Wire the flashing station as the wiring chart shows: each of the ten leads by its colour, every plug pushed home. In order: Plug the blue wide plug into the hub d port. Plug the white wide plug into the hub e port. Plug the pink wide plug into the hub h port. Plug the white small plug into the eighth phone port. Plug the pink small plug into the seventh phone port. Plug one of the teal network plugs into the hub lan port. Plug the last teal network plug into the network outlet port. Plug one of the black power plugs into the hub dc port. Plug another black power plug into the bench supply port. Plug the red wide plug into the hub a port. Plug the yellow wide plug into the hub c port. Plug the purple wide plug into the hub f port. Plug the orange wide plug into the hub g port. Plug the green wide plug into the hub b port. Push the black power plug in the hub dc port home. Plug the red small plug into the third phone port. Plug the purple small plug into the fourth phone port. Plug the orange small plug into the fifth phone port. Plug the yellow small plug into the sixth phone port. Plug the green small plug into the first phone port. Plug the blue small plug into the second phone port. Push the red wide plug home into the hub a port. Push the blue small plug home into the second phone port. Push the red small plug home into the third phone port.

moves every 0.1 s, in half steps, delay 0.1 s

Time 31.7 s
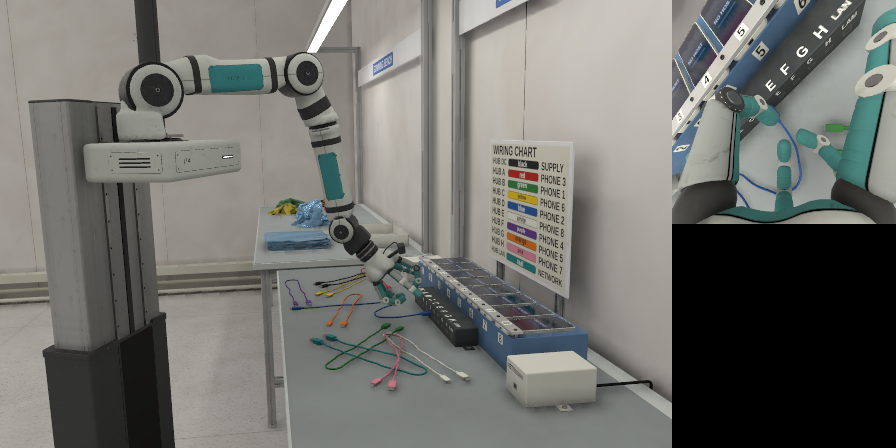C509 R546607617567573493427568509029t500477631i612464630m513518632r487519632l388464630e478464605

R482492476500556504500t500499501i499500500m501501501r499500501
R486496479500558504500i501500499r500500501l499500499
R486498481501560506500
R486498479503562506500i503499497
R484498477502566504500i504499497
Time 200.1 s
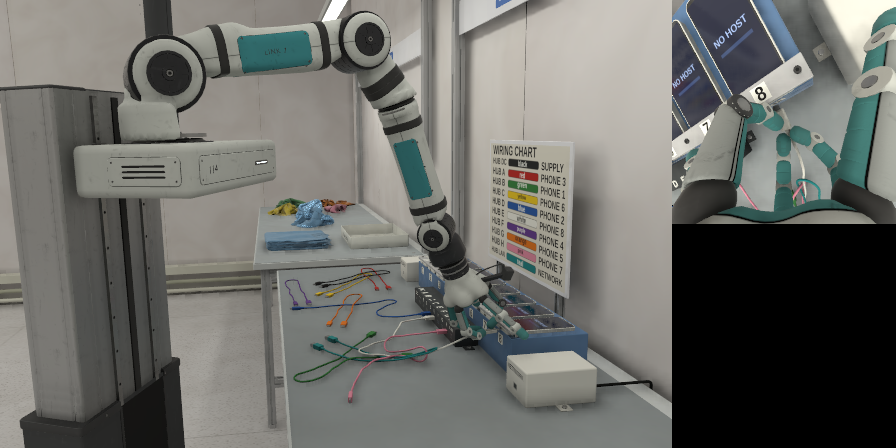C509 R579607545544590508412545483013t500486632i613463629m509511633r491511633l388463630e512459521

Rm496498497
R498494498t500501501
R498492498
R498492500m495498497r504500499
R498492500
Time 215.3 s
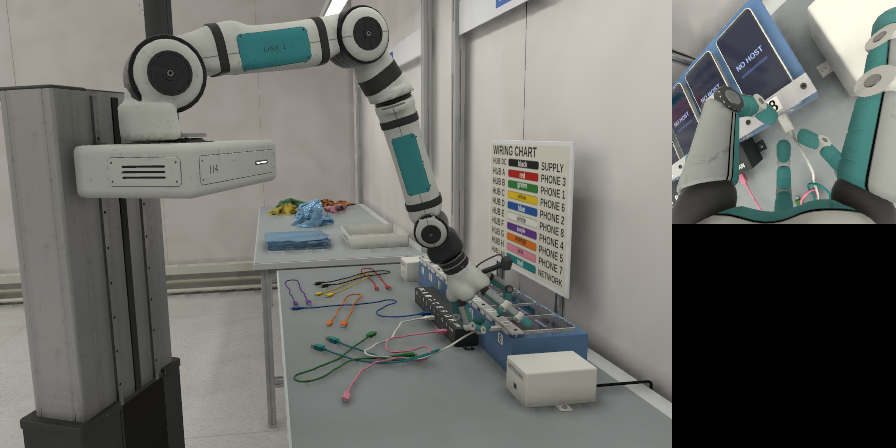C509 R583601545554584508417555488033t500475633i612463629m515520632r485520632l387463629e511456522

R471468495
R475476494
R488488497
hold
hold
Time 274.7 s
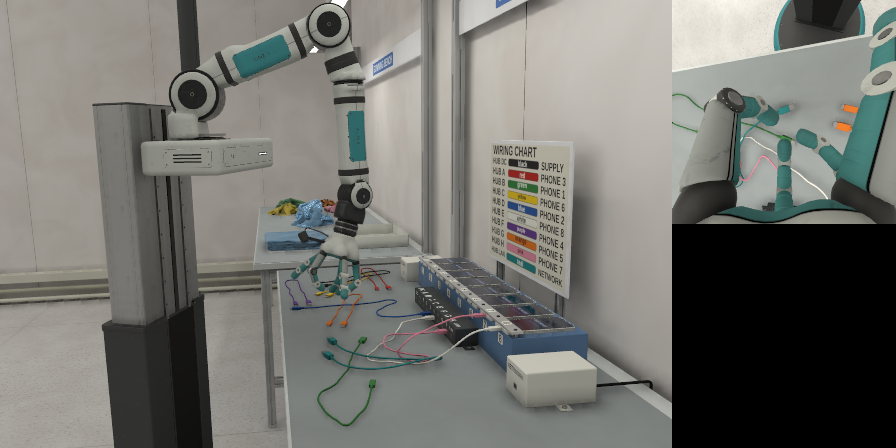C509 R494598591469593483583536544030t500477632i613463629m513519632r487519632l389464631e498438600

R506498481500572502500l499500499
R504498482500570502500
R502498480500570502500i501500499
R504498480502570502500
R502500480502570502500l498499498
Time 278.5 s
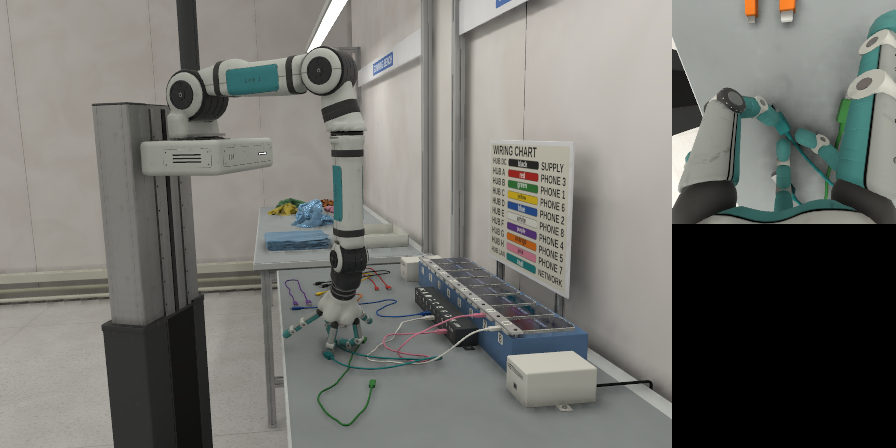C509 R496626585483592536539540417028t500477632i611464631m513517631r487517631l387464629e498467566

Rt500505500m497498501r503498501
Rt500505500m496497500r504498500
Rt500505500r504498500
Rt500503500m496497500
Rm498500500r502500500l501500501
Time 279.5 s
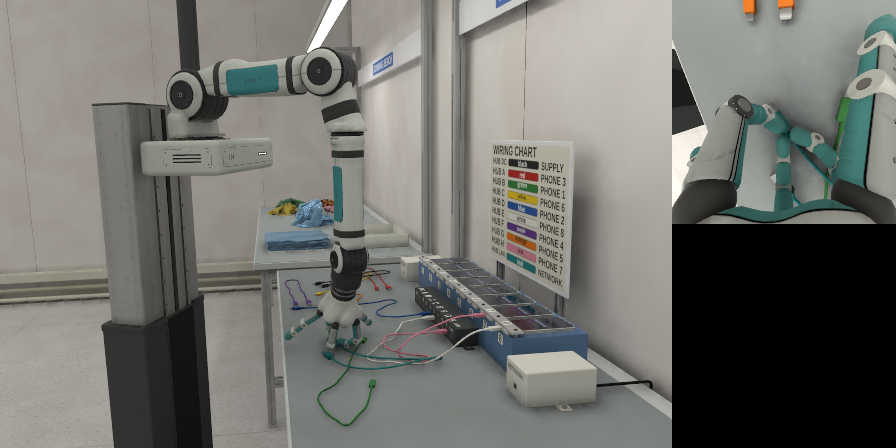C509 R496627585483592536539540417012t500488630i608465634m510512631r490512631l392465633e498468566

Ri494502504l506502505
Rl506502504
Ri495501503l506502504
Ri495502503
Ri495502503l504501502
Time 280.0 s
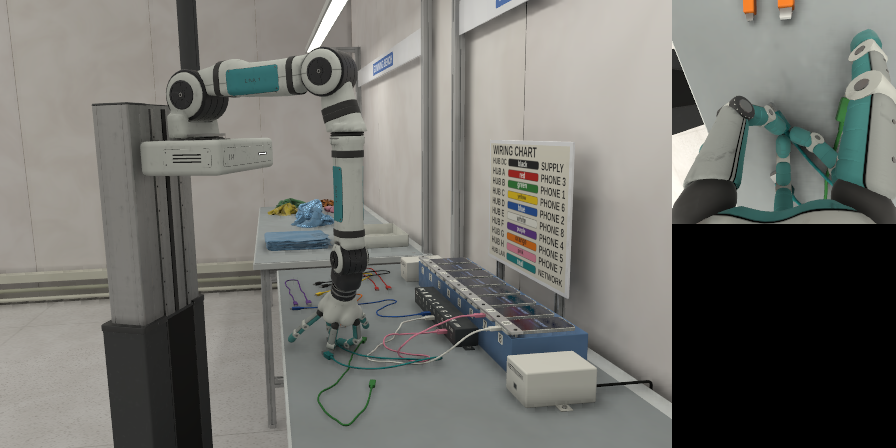C509 R496627585483592536539540417011t500489630i600468639m509511631r490512631l401468640e498468566

Ri495502503
Ri496501502l503501502
Rl503501501
hold
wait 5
R494498505
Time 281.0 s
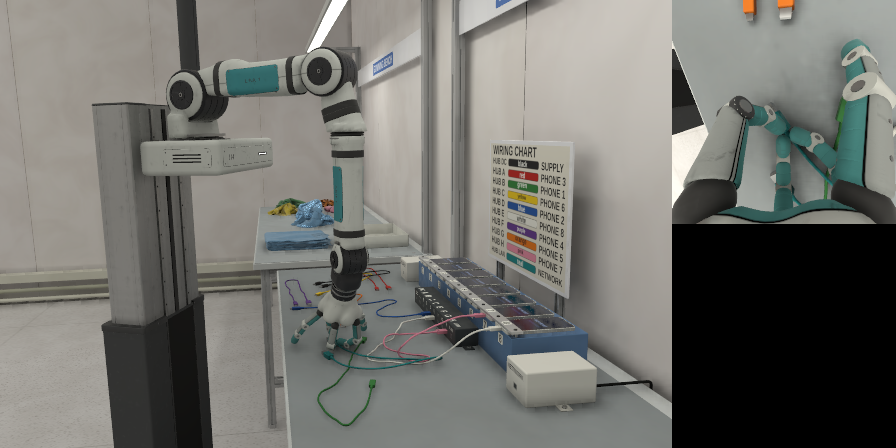C509 R496627585483592536539540417011t500489630i593470643m509511631r490512631l407470643e498468566

R494490505
R496480502
R498470498
R498464498
R498464498
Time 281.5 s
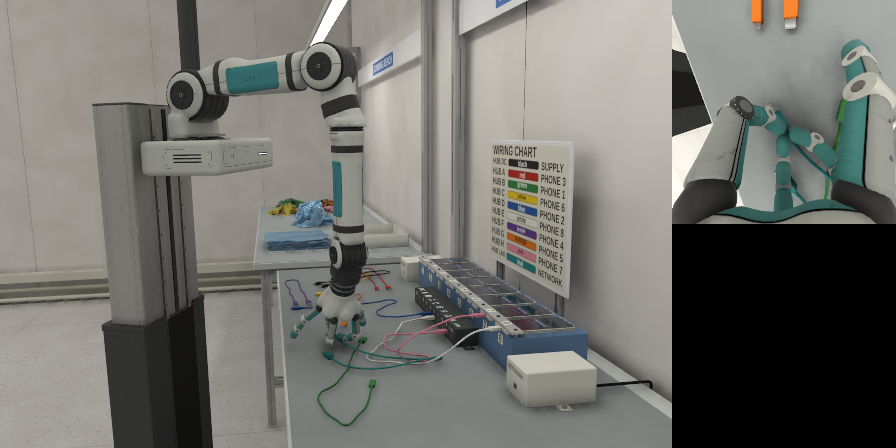C509 R496623585483591537538541417010t500490630i593470643m509511631r491511631l407470643e497464566

R498476500
hold
R498498500
hold
R500498498
R506490497502510502500
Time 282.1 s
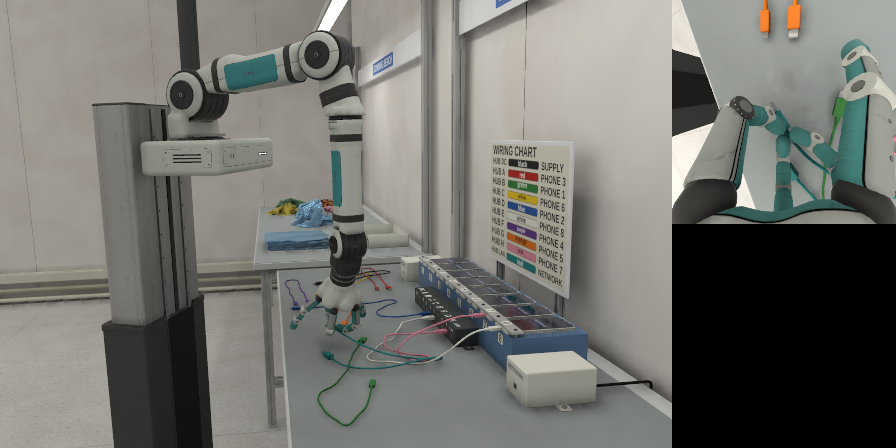C509 R496618585483591537538541417010t500490630i593470643m509511631r491511631l407470643e497459566

R516482494504522502500
R525474491506532501500
R531466489510540501500
R533462489512546501500
R533464489510548501500
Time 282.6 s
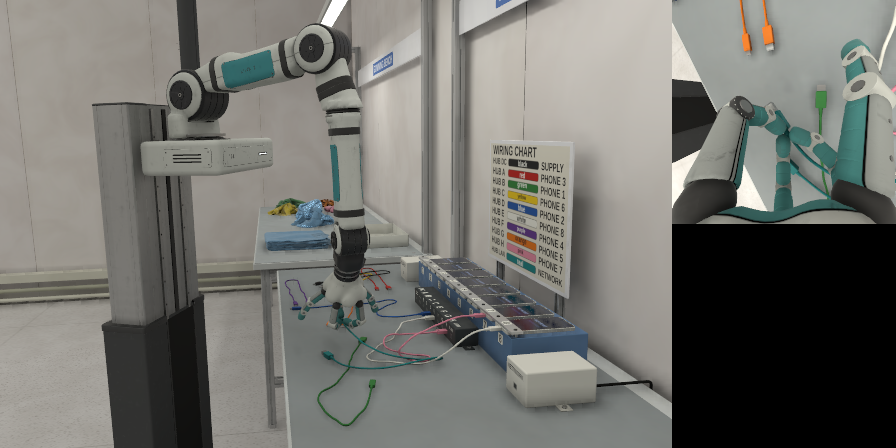C509 R502612584491589545518546413010t500490630i593470643m509511631r491511631l407470643e494456562

R537466488510546501500
R537470490510546499500
R541478490508548497500
R541486490506548497500
R543490492506548497500
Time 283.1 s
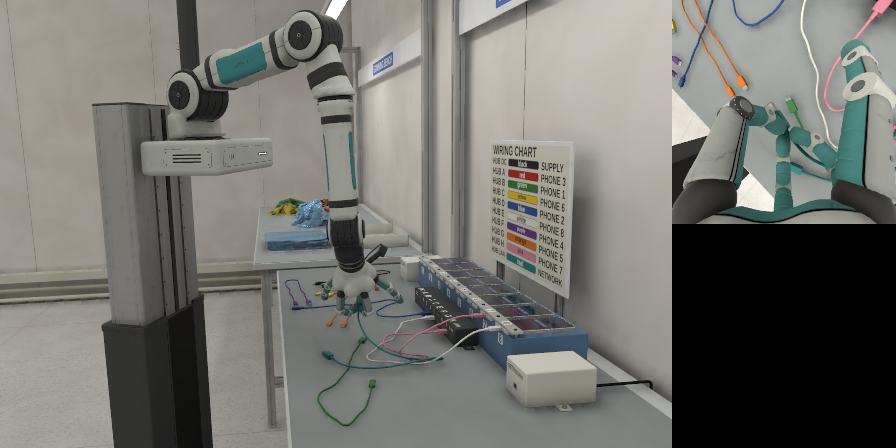C509 R514604581514585552478553418010t500490630i593470643m509511631r491511631l407470643e490450557

R546492494504548498500
R546494494504546498500
R544494494504546496500
R543492492502548496500
R544492494502548496500
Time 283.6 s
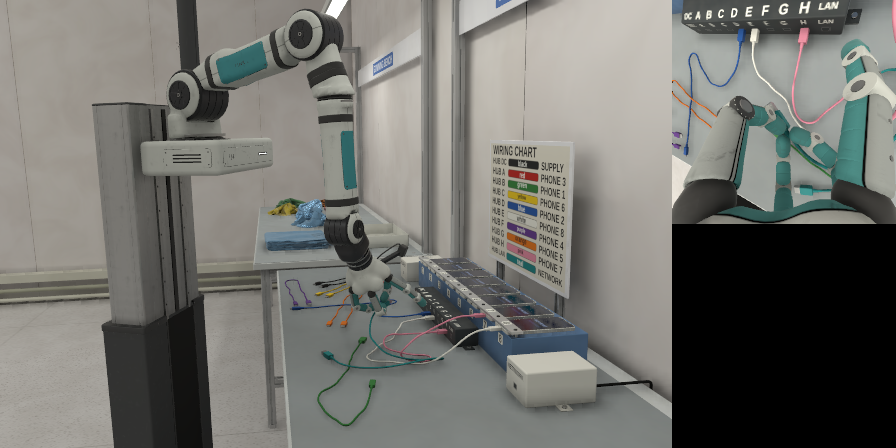C509 R527602579537582543445557439010t500490630i593470643m509511631r491511631l407470643e491450559

R546496496502548496500
R548500497502548496500
R549508503502548496500
R549518509500548498500
R546534514500542498500
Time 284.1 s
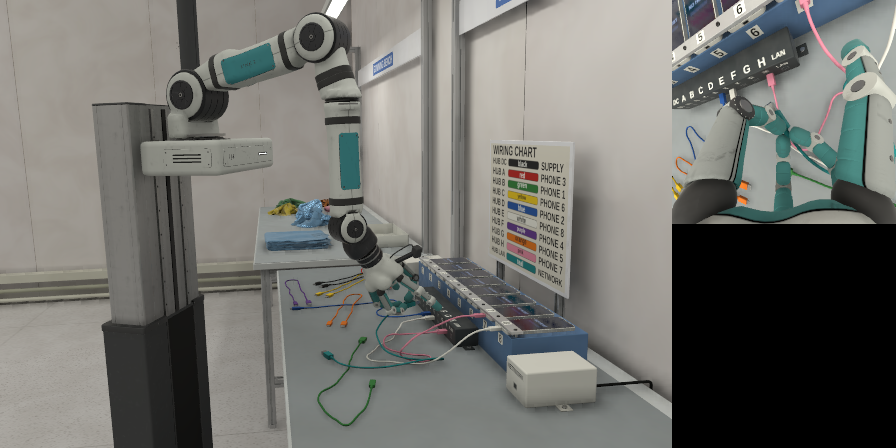C509 R543603577556580520424560474010t500490630i593470643m509511631r491511631l407470643e497452571

R540548514498532498500
R525558510498520500500
R513562505
R506558501500502498500
R506548499500502498500
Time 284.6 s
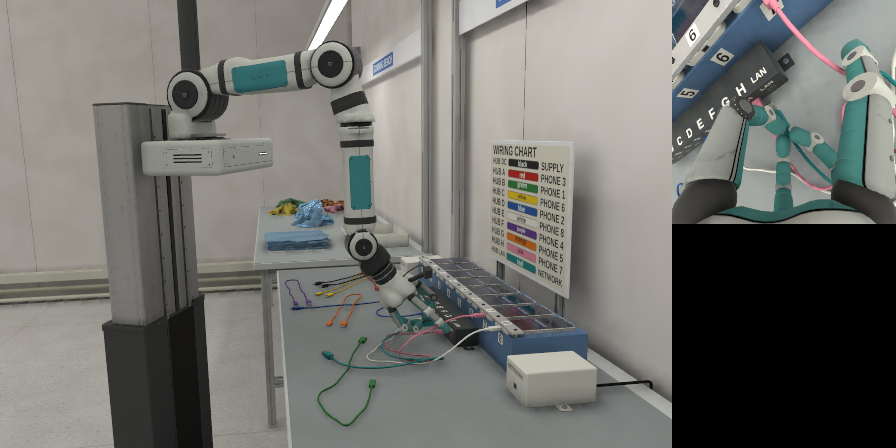C509 R551616580559580508420560490010t500490630i593470643m509511631r491511631l407470643e502465578

R502526500
R498506500
hold
hold
Rt500500501i502500499l498499499
Rt500498501i510497494m499500500r502500500l492497496
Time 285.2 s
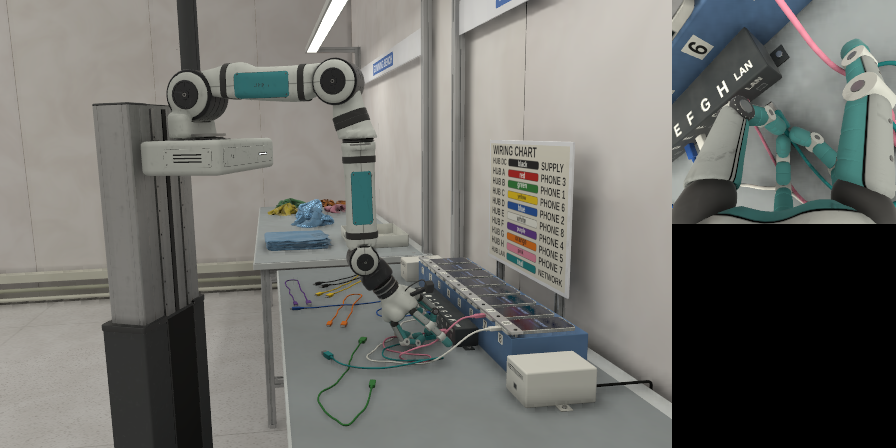C509 R552623580560580507421560491010t500490630i593469643m509511631r491511631l407470643e503472578

Rt500496502i513496492m499501501r501501501l483495489
Rt500496502i513496491m500501501l486496490
R500498498i513496490l488496491
R508496497m499501501l493497494
R512494495500498500500
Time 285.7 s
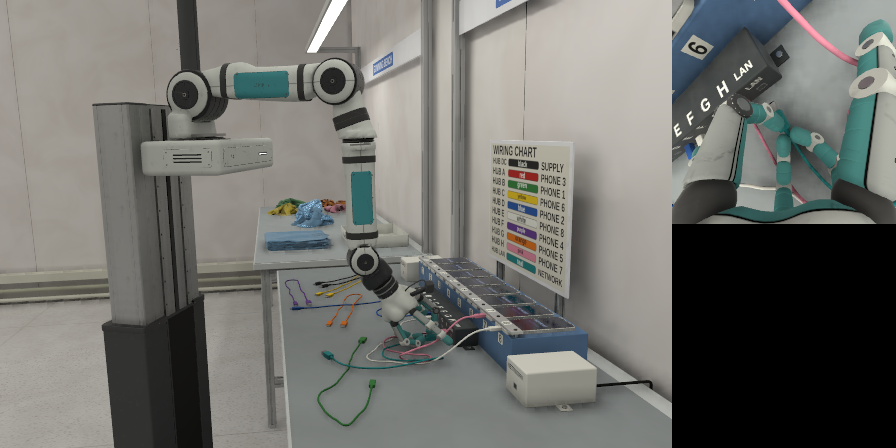C509 R552623580560580507421560491014t500486632i608465634m510512632r491512633l392465633e503472578

R514494495500496498500r501500500
R510494495l499500499
hold
Rm499499499
hold
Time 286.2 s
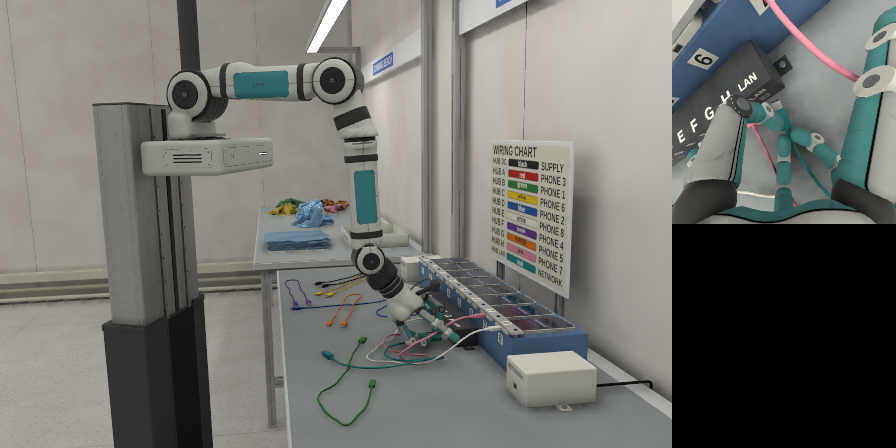C509 R555622579560579508421561489015t500486632i613463629m509513634r491512633l389464630e502472578

hold
Rm498499498
hold
Rm499499499
R498500500502498498500t500502498i498501502m498497498r502498498l501500500
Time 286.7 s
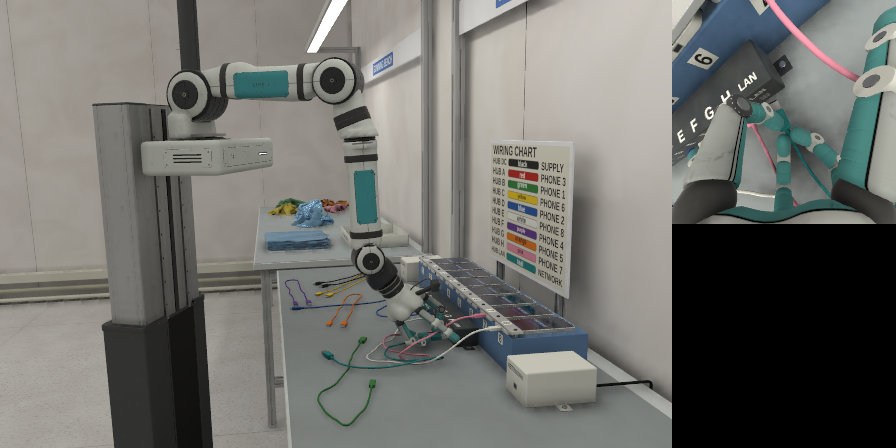C509 R555622579560579508421561489014t500486632i613463629m509512633r491512633l389464631e502472578

R500500502502496496500t500503498i495502505r503497498l503501503
R500498502502494496500i494502505l505502505
R500498504502494496500i494502505l505502504
R498500502500496496500i494502505m497498498
R498500500500498496500t500501500i494502505l504501503
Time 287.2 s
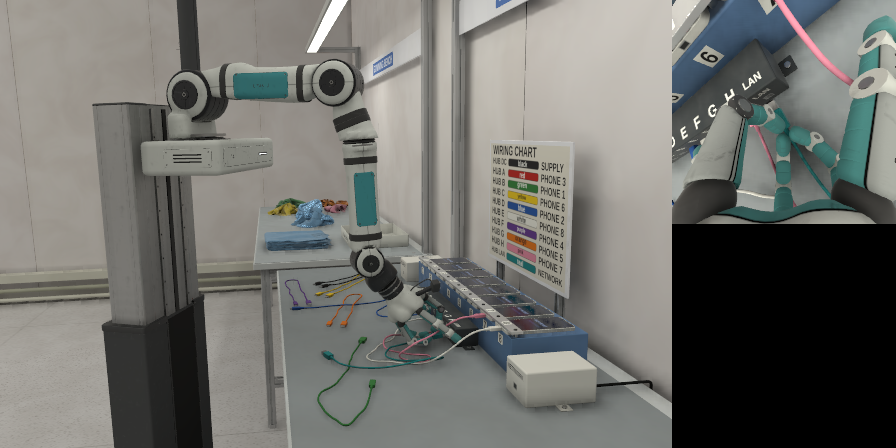C509 R556622580562577511424563487010t500488630i607465634m509510632r491510632l394466636e502473577

Ri494502505l505501503
Rl505501503
Ri499500501
Rr503498498l504502502
Rl504502502
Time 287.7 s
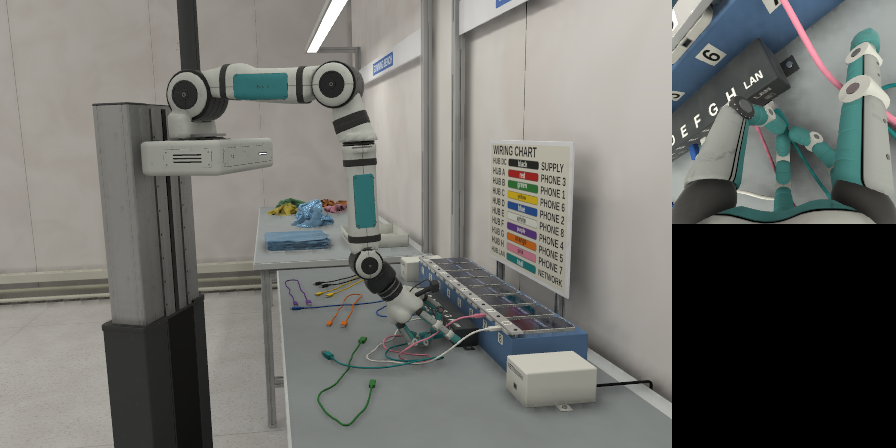C509 R556622580563576512425564486009t500489630i601467639m509510632r491510632l401468640e502474576

Rl504502502
Rl503501502
Rt500501500
hold
hold
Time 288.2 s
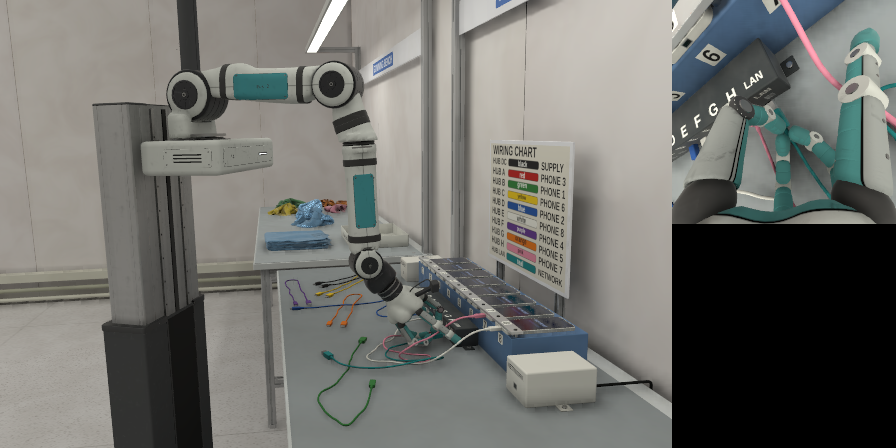C509 R556622580563576512425564486009t500490630i601467639m509509632r491510632l406470643e502474576

R502502500500502500500
R506504499500504500500
R506504499500504500500
R506504499500504500500
R506502501
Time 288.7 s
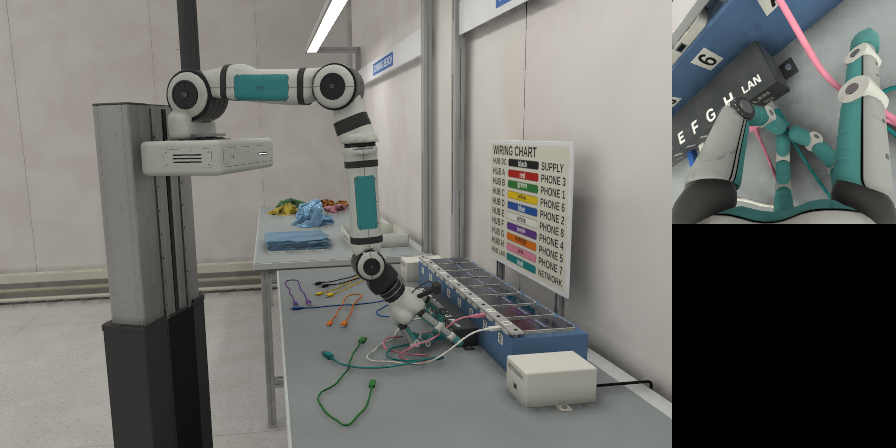C509 R558624580563577510424564488008t500490630i601467639m509509632r491510632l407470643e502475577

R504500502i501500499
R504498500l499500499
R506498499
R506498499500500498500t500497502i511496491m498501501r501501500l487496491
R506498501t500497503i511496491l484495489
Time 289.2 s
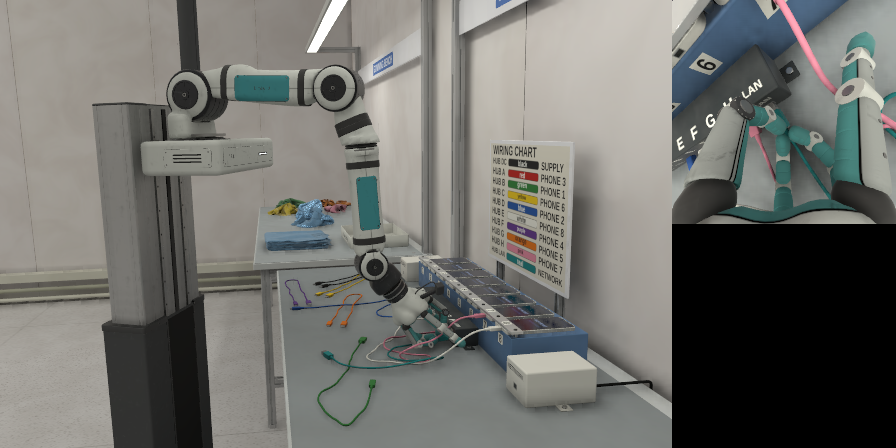C509 R559624580564577510424564489008t500490630i599468641m509509632r491510632l406470642e503475578

Rr502500501l487495491
R502498500t500499501m497500500l492497493
Rl494498495
Ri504499497r503499499
hold
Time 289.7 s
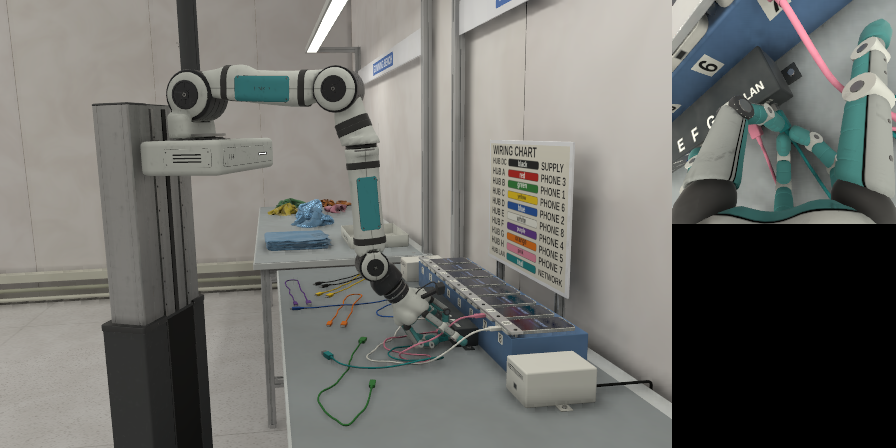C509 R560624580564576510425565488012t500487633i607465635m509511634r491511634l389464630e503476579

R502498498502500498500t500499499i504499497m497501498
R504496500502502496500t500499500i504499496
R504494502501502494500i503499497r502499498
R506494503501502492500i503499497
R510494503501502492500r502498497
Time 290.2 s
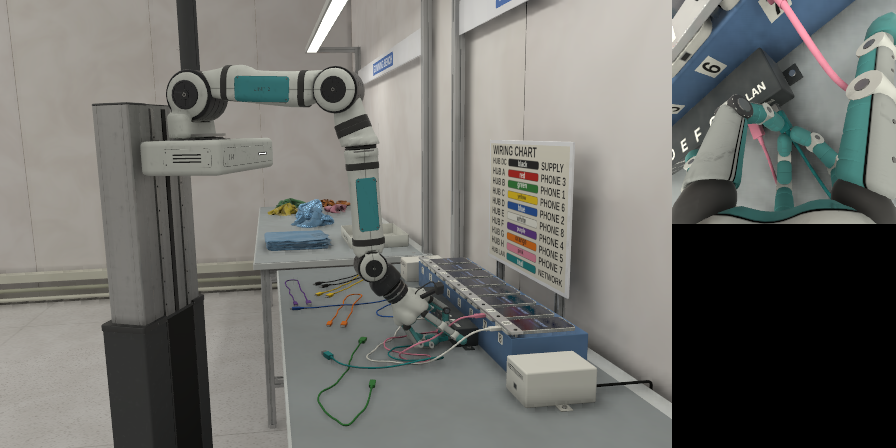C509 R560624581566574510426567490014t500486633i610464632m509513634r491513634l387463629e503476579

R512492503501502492500m496499498
R516492502501500490500
R516494500501500492500m496497498r503496498
R520492500499500494500m496496498r503495498
R526492501499500494500r504494497
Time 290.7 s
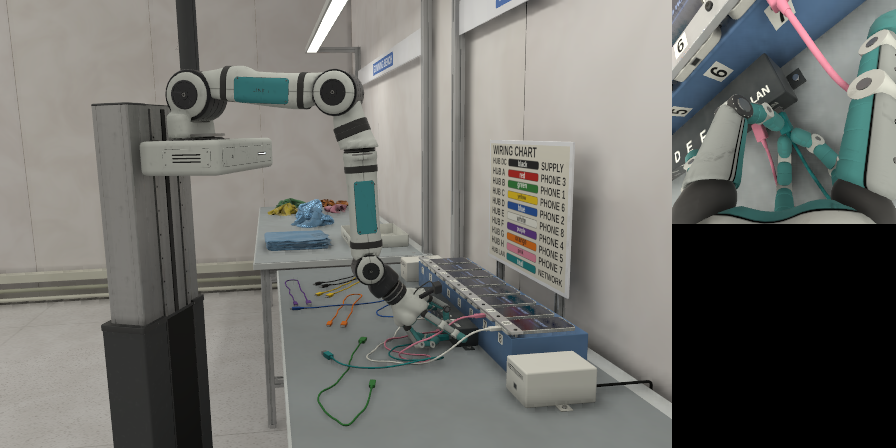C509 R561623581570571510430570491016t500486633i611464631m509515633r491514633l387463629e503478579

R530490503m496495498
R530492501m496494498r504493497
R524496502m496494497
R524498502m495494497r504493497
R526498501m495493497
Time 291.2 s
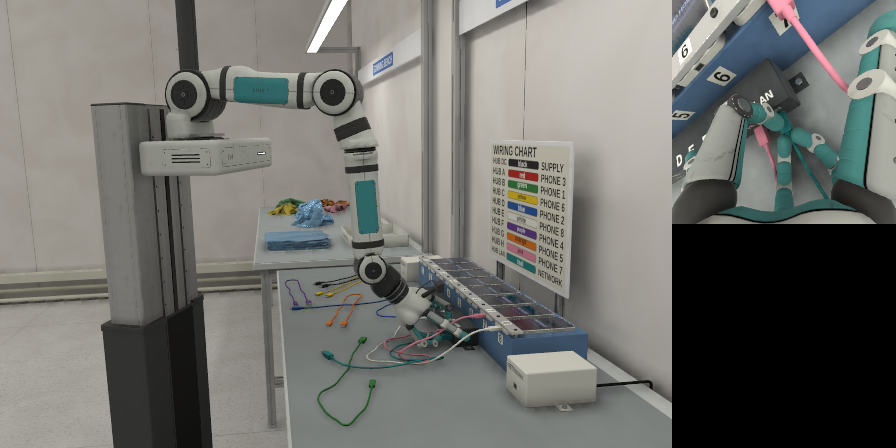C509 R563623582570571510430571491015t500486633i611464631m509514633r491513632l387463629e503478580

Rr504493498
R526496501
Rm494493498r505493498
hold
R524494500t500497500m495496499r503496499
R510496499t500494500m498499499r500500499
R498498500t500490500m501504499r497504499
R498496500m502506499r496507499
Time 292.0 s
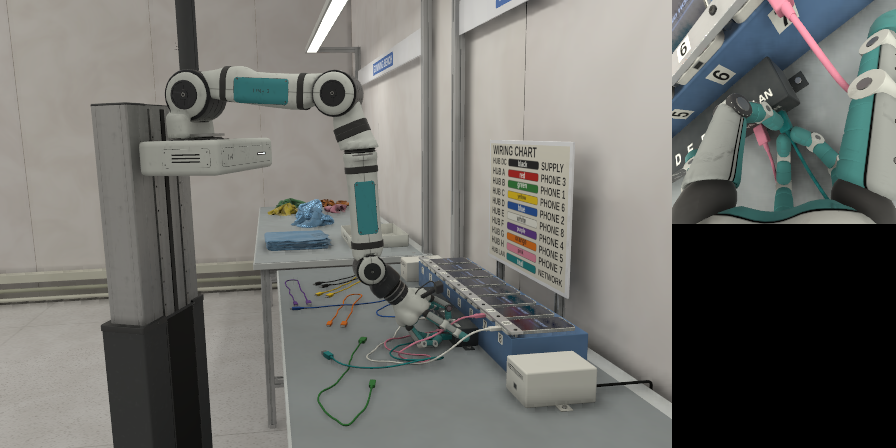C509 R562623582571570510430571491015t500483633i611464631m510512633r491512632l387463629e503478579

R498492500m503507499r495508500
R498490500t500497500m503507500r495507500
R498488500m503504501r496506501
R496480498t500499500
R494472499m502500501r498503501
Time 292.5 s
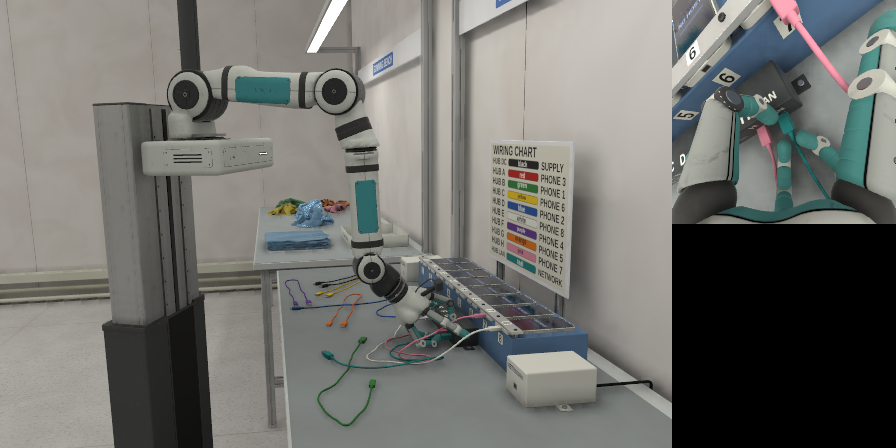C509 R563621582571569510431572491033t500475632i611464630m513520631r486520631l387463629e503477579

R488470497
R480470496r499500501
R471470495r501498501
R471474495
R482486498
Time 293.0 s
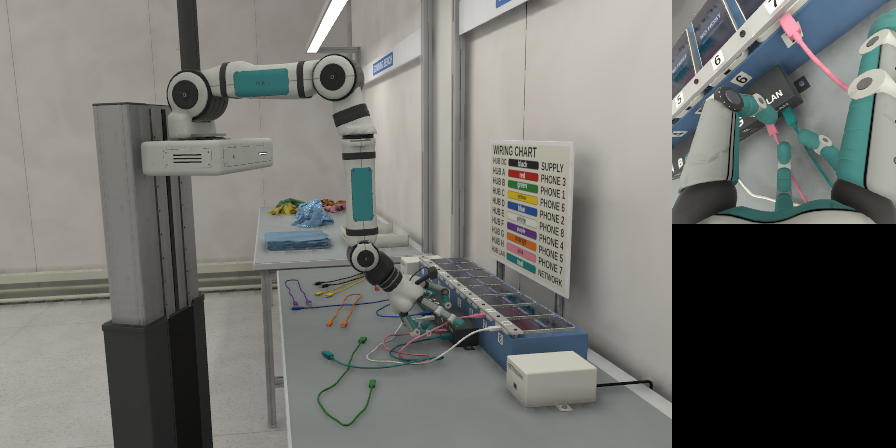C509 R559613581571569509431572491036t500475633i611464631m515520632r484523633l387463629e502469578

hold
hold
Rr500499500
R496492496t500502500m499499500r501498500
R485474493500496500500t500502499i501500499r501498499l501500501
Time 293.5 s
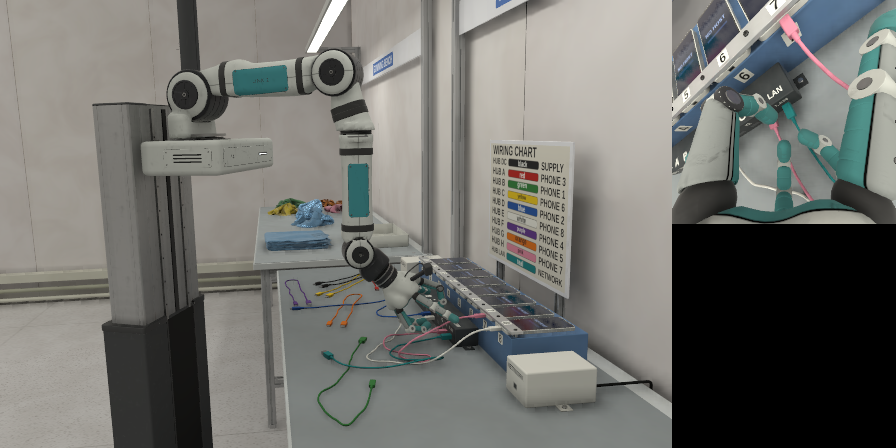C509 R557612581571569510431572491035t500475633i611464630m515520632r485521633l387463629e502467578

R473452489500490502500t500504498i499500501m498497499r503497498l504501503
R458436480500478504500t500501500i501499499m499500500r501499499l501500500
R449436475499464506500t500502499i501500499m499498499r502498499l501500501
R447460473497454508500t500499501i502499498m500500501r500500501l497499498
R451484475497450508500
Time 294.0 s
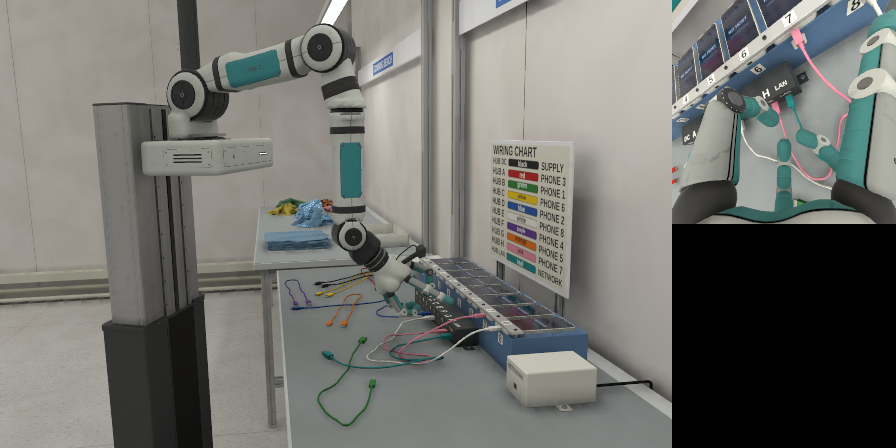C509 R548599578567572520432570479029t500478632i611464631m513518632r487518632l389464630e496453569

R455494476497446508500r499501501
R454496478495444511500
R454498478493444511500
R451500477493442509500
R449500475491440507500
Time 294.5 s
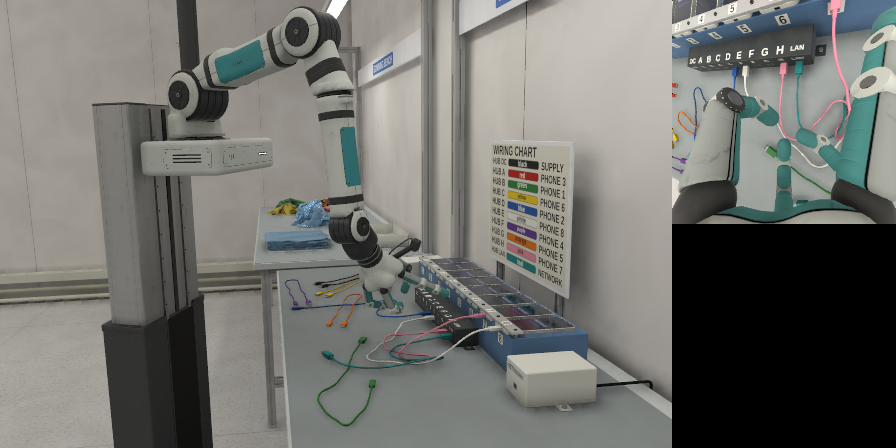C509 R534597572540579547449562440030t500477632i613463629m514518633r487519633l388464630e488449554

R447498475488436505500
R445498473486432505500
R441500476486430505500
R441500476486428503500
R441502476486428501500
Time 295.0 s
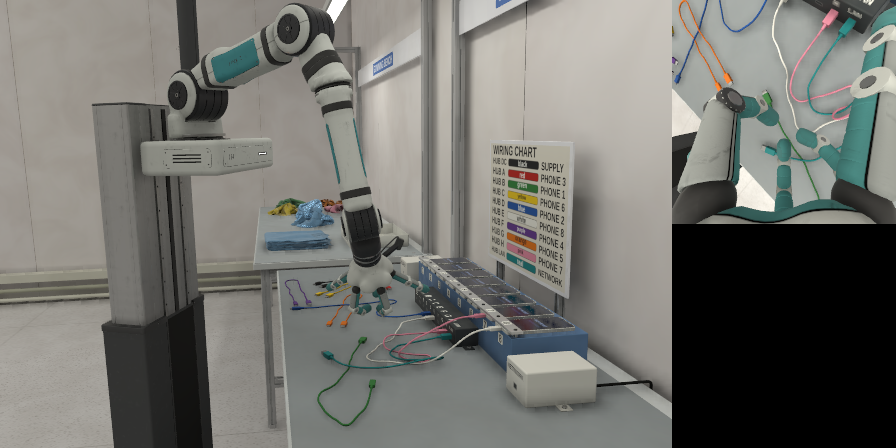C509 R519597566509585552488553416030t500477632i613463629m514518633r486519633l388464630e486448552

R441504476484428500500
R440522478486436497500
R442552478490450497500
R450566481494468499500
R464560485496482500500
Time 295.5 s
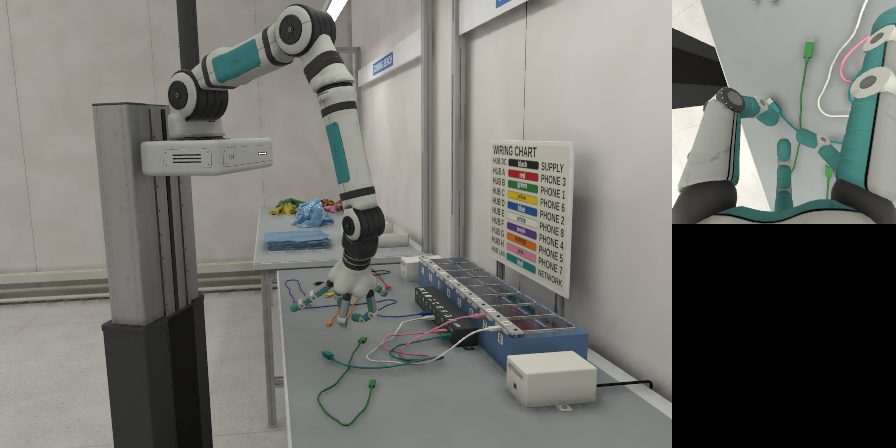C509 R502604559482591538541542419030t500477632i613463629m514518633r486519633l388464630e487450553

R479540492498490500500
R490516497
hold
hold
hold
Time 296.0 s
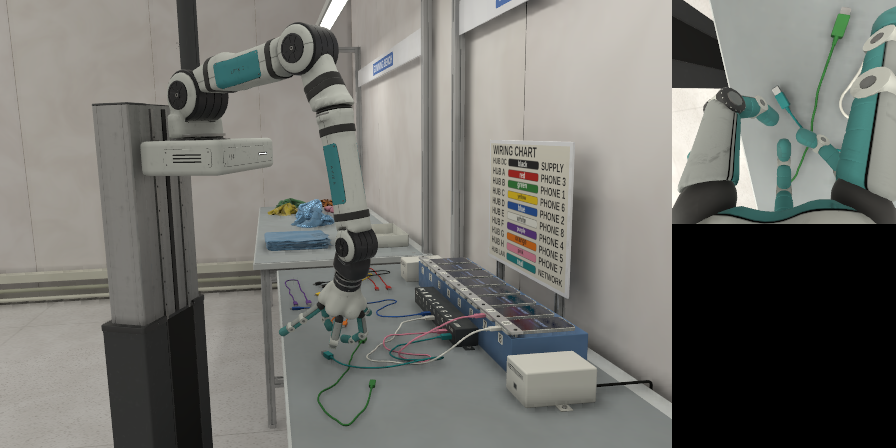C509 R497613556479591535548541423030t500477632i613463629m514518633r486519633l388464630e488458551

R499504506500512500500
R495508513500526500500
R492514519500540500500
R492518521500548500500
R492526521500544500500
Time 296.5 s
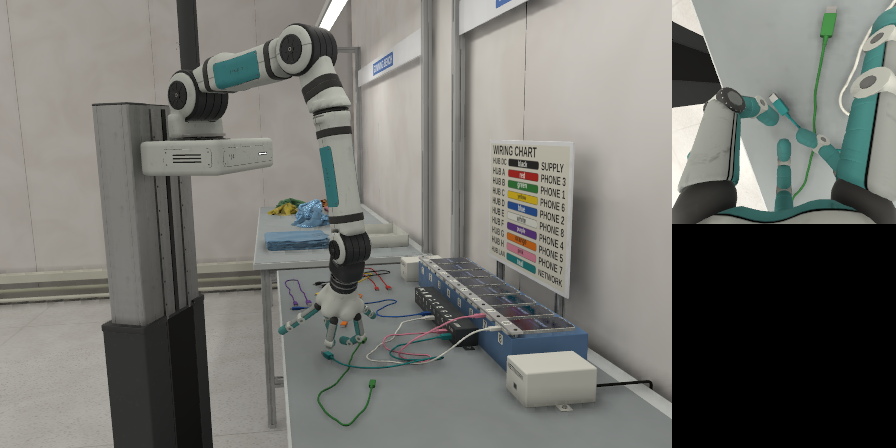C509 R497615559485591538533541415030t500477632i613463629m514518633r486519633l388464630e487459549

R494532517500534498500
R495532511500518498500
R496530502
R500526500
R498522500
